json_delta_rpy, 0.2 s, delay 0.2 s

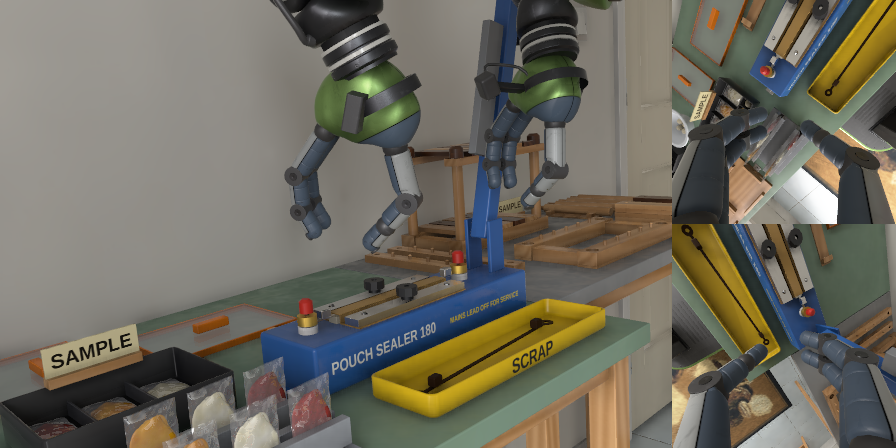R 363 -115 182, 37 0 -93, 87 -33 35, 36, tips 0 -27 145, 12 26 147, -12 26 146. L 362 155 182, 36 0 -93, -82 -47 -32, 36, tips 0 27 145, 12 -26 147, -12 -26 147. Base. Camera -113 570 292, 75 -64 -17, -66 -75 -9

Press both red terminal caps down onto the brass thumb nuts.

{"right": {"position": {"x": -1.1, "y": 0.1, "z": -0.9}}}
